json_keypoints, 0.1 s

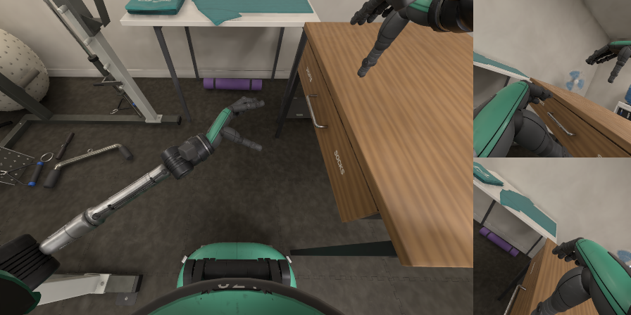R 546 -251 1013, 42 0 -91, 91 1 42, 96, tips 15 -10 124, 21 104 125, 4 104 125, -12 105 122, -27 100 105. L 469 -55 857, 9 -97 -23, -89 3 -46, 96, tips 15 12 123, 21 -102 126, 4 -106 125, -13 -106 122, -27 -103 103. Base. Head 0 46. Camera 178 0 1184, 51 0 -86, 0 -100 0
{"right": {"points": [496.1, -251.7, 1121.7, 493.3, -251.9, 988.5, 598.7, -250.7, 1036.7], "thumb": [14.9, -10.5, 123.6], "index": [20.7, 104.5, 124.6], "middle": [4.2, 104.1, 125.0], "ring": [-12.1, 105.2, 121.8], "little": [-27.4, 99.5, 104.8]}, "left": {"points": [458.1, 60.9, 885.3, 417.5, -53.7, 830.6, 520.5, -56.9, 883.9], "thumb": [15.0, 12.4, 122.9], "index": [21.2, -101.7, 125.5], "middle": [4.0, -105.9, 125.2], "ring": [-12.7, -106.5, 121.8], "little": [-27.5, -103.0, 103.0]}, "base": [0.0, 0.0, 0.000], "head": [0.001, 0.801]}

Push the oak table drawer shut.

{"done": true}
